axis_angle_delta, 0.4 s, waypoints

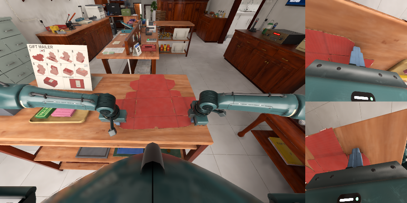R 427 -221 14, 24 -7 -97, -97 0 -24, 0. L 410 184 15, 24 8 -97, -2 100 8, 0. Base. Head 0 46. Camera 110 0 484, 70 0 -71, 0 -100 0

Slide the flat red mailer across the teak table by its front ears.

right position: -4.0 -1.0 -0.5; rotation: 0.20 0.09 0.98 3.7
left position: -1.6 -0.4 0.6; rotation: -0.73 0.54 -0.42 2.1; gripper: 0.1
base: 0.0 0.0 0.0
head: 0.0 -0.8
